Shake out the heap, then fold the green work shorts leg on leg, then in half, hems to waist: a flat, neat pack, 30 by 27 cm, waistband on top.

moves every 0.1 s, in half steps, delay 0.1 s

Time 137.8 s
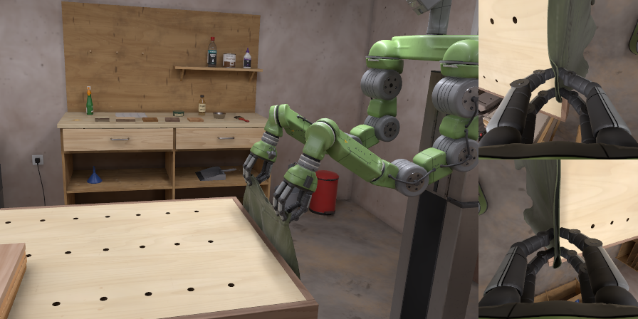C515 R515615612464593490411462475000t518491647i518507648m482506648r482490647e604586644 L537615535464593490589537525000t520504647i518490647m482493647r482508648e629588555

hold
hold
hold
hold
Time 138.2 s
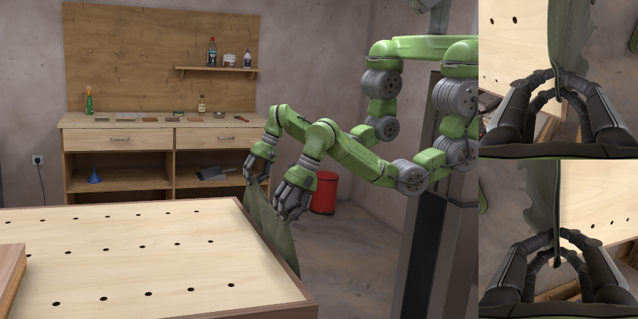C515 R515615612464593490411462475000t518491647i518507648m482506648r482490647e604586644 L537615535464593490589537525000t520504647i518490647m482493647r482508648e629588555

hold
hold
hold
hold
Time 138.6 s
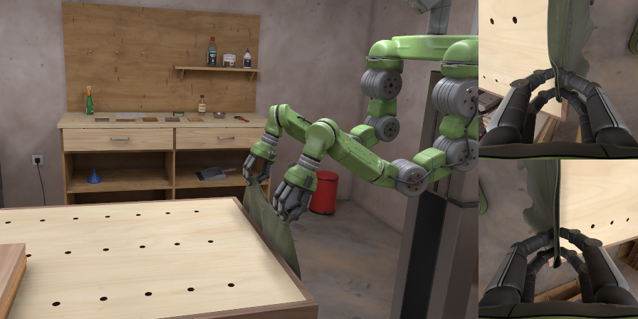C515 R515615612464593490411462475000t518491647i518507648m482506648r482490647e604586644 L537615535464593490589537525000t520504647i518490647m482493647r482508648e629588555

hold
hold
hold
hold
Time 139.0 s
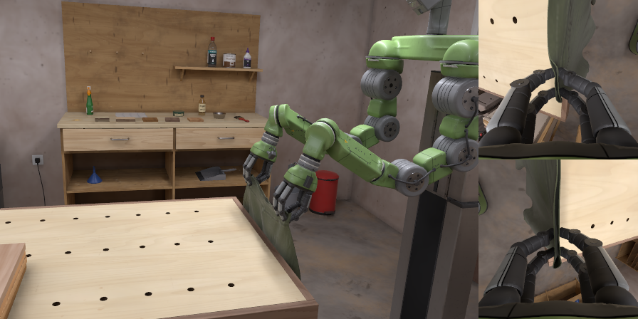C515 R515615612464593490411462475000t518491647i518507648m482506648r482490647e604586644 L537615535464593490589537525000t520504647i518490647m482493647r482508648e629588555

hold
hold
hold
hold
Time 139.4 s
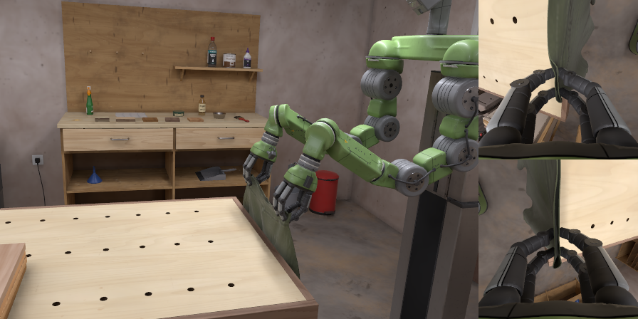C515 R515615612464593490411462475000t518491647i518507648m482506648r482490647e604586644 L537615535464593490589537525000t520504647i518490647m482493647r482508648e629588555

R494502500 L493502498
R485508495 L483508494
R473516492501500499500 L472516491500500497500
R463522491 L465522489
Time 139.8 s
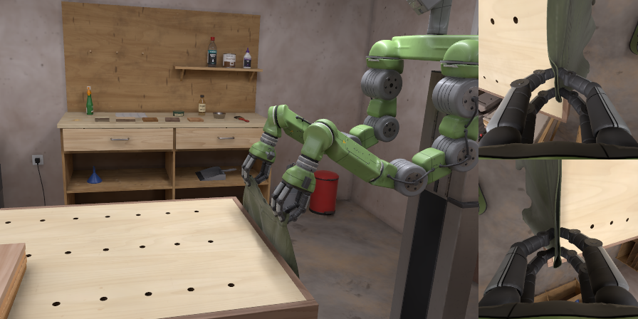C515 R512616611464593490411463475000t518491647i518507648m482506648r482490647e601586643 L534616534464593490589537525000t520504647i518490647m482493647r482508648e625588554

R461522491500498497500 L462522489
R461522491 L462522489499500499500
R463520491500500500500 L462520489
R463520491500500500500 L462520489500500500500
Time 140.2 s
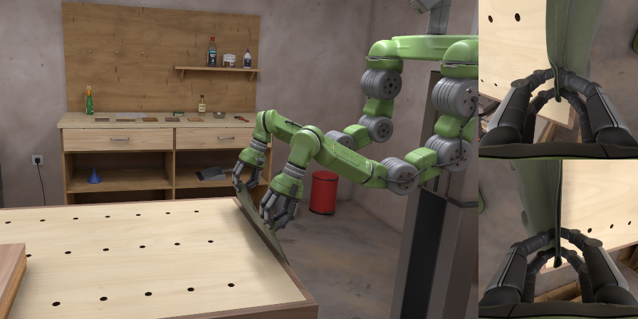C515 R503622609466594490410465475000t518491647i518507648m482506648r482490647e594584641 L525621532466594490590535525000t520504647i518490647m482493647r482508648e618586552

R462520489 L462522489
R463520491500500500500 L464520488500500500500
R472516494 L472514491
R482510495500500500500 L483508494500500500500
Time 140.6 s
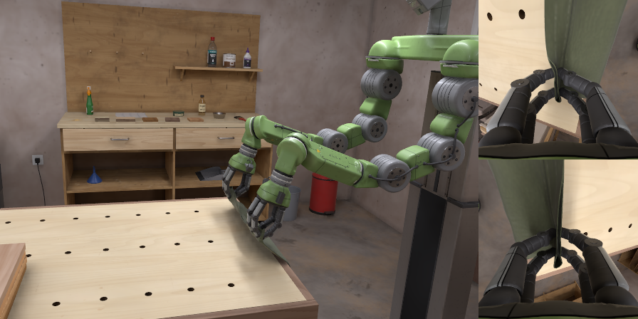C515 R496626607467594491410465474000t518491647i518507648m482506648r482490647e588582639 L518626529467594491590534525000t520504647i518490647m482493647r482508648e613584551

Re482512495 L493504498
R500496500
Re490512498
Re490510498
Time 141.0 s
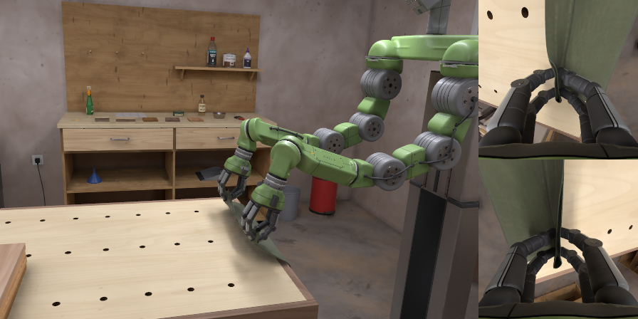C515 R494628606467594491410466474000t518491647i518507648m482506648r482490647e586582638 L515628529467594491591534525000t520504647i518490647m482493647r482508648e610583550

hold
hold
L503498500
hold
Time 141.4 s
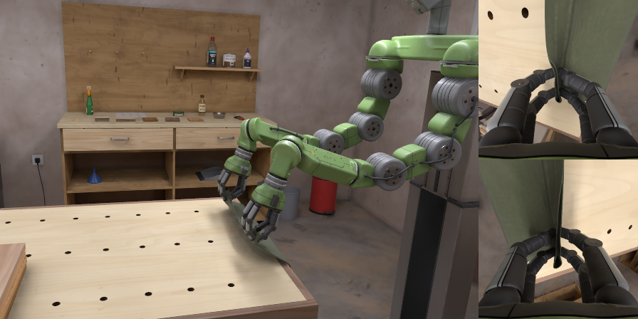C515 R493628606467594491410466474000t518491647i518507648m482506648r482490647e586583638 L515628529467594491590534525000t520504647i518490647m482493647r482508648e610583550

B504500500
B511500500
R499500501 B518500500
B525500499
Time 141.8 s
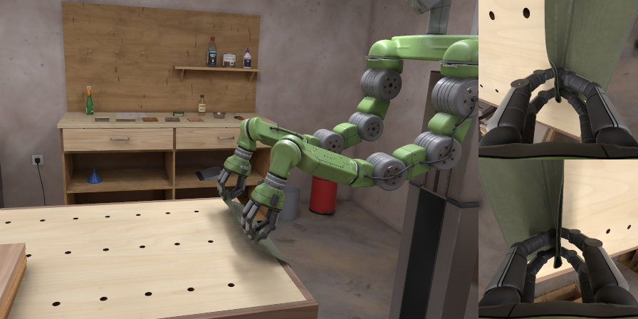C515 R493627606466594491410465474000t518491647i518507648m482506648r482490647e584583638 L514627528467594491590535525000t520504647i518490647m482493647r482508648e609583550

B531500499
B536500499
B540500499
B544500499
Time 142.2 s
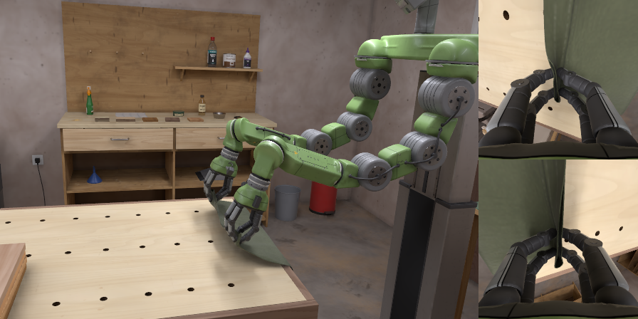C515 R479628602467594491410466475000t518491647i518507648m482506648r482490647e572583634 L501628525467594491591534525000t520504647i518490647m482493647r482508648e596583546

B548500499
B551500499
B551501499
B552501499
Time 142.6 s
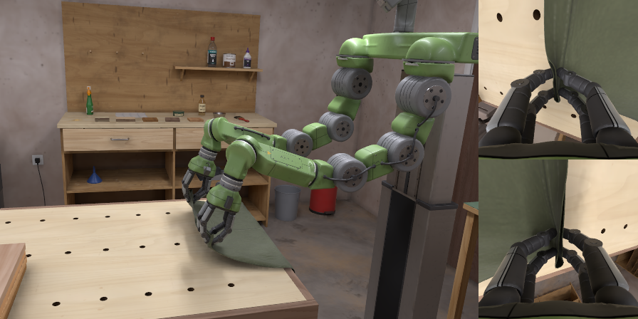C515 R460627598467594491410465475000t518491647i518507648m482506648r482490647e552583629 L481627520467594491591534525000t520504647i518490647m482493647r482508648e576583541

B552500499
B551500499
B548500499
B545500499
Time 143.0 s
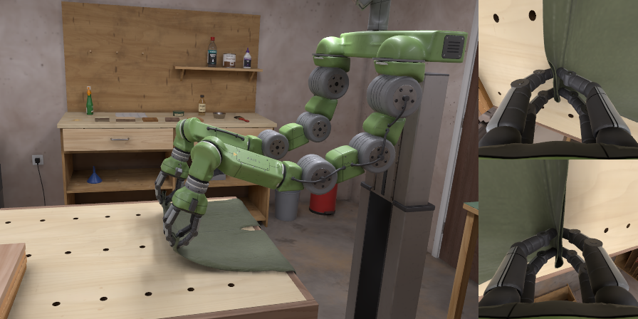C515 R438628592467594491409466475000t518491647i518507648m482506648r482490647e531583623 L459628514467594491591534525000t520504647i518490647m482493647r482508648e555583535

B541500499
B536500500
B531500500
B526500500
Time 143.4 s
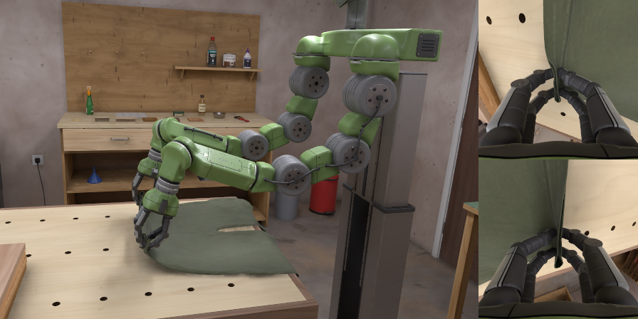C515 R420628588467594491409466475000t518491647i518507648m482506648r482490647e514583619 L441628510467594491591534524000t520504647i518490647m482493647r482508648e538583531

B520500499
B513500499
hold
hold
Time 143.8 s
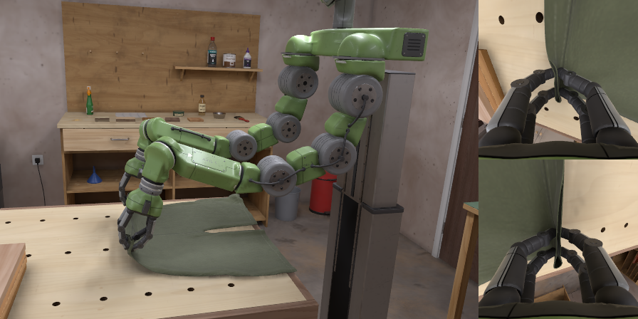C515 R412628585467594491409466476000t518491647i518507648m482506648r482490647e505583617 L433628508467594491591534524000t520504647i518490647m482493647r482508648e529583528

hold
hold
hold
hold
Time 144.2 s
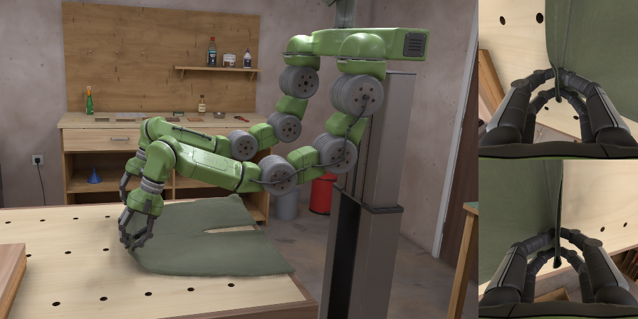C515 R413627586466594491409465476000t518491647i518507648m482506648r482490647e505583617 L434627508467594491591535524000t520504647i518490647m482493647r482508648e529583528

hold
hold
hold
hold
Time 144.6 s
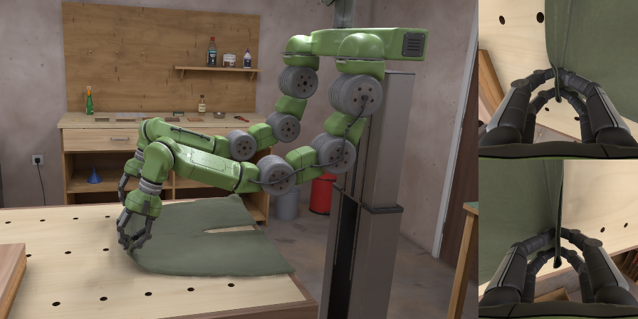C515 R412628585467594491409466476000t518491647i518507648m482506648r482490647e505583616 L432628508467594491591534524000t520504647i518490647m482493647r482508648e528583528

L504496502
hold
hold
R496502498 L496502498
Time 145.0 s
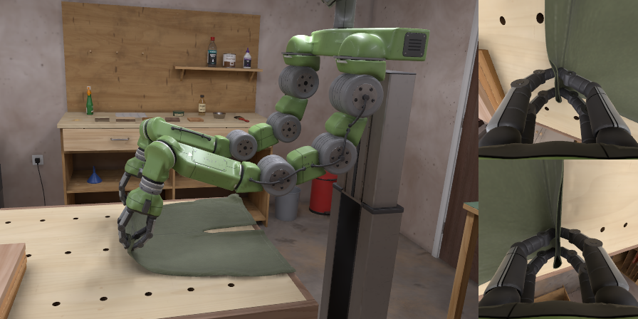C515 R412628586467594491409465476000t518491647i518507648m482506648r482490647e505583616 L433627508467594491591534524000t520504647i518490647m482493647r482508648e528583528

R489504497 L490506496500500497500
R482508495500500497500 L483510494
R476512495502500496500 L479514495500498497500
R473516495502498496500 L478516494502498496500
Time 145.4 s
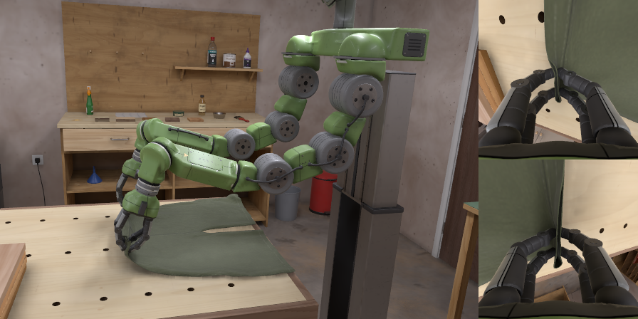C515 R409629585468594491409467476000t518491647i518507648m482506648r482490647e500580615 L430629507468594491591533524000t520504647i518490647m482493647r482508648e524581527

R475516494500498497500 L478516494
R476514495500500497500 L478516494500500497500
R479514495502500496500 L480516494502498496500
R479516495502500496500 L480516494502500496500
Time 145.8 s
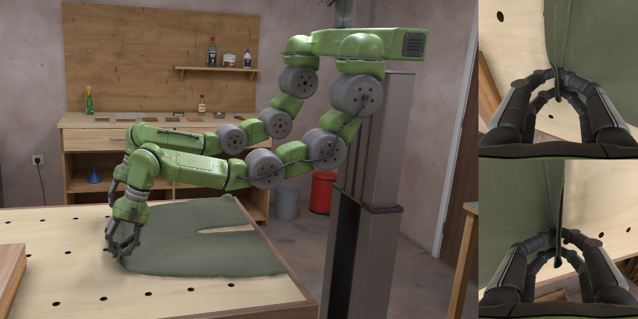C515 R403633583471595492408470475000t518491647i518507648m482506648r482490647e494575613 L424633506471596492592530526000t520504647i518490647m482493647r482508648e518576526

R479518495502498496500 L480518494500500494500
R485514495502500496500 L485512495
R492508497500500497500 L490506498501500499500
hold
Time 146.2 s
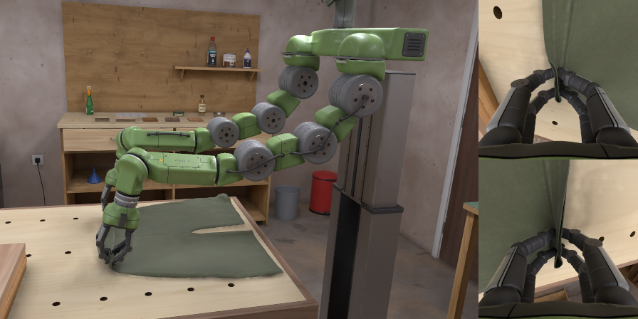C515 R399637582474596493407473474000t518491647i518507648m482506648r482490647e488571611 L420637505475596492593526526000t520504647i518490647m482493647r482508648e513572525

L503498500500500500500
hold
hold
hold
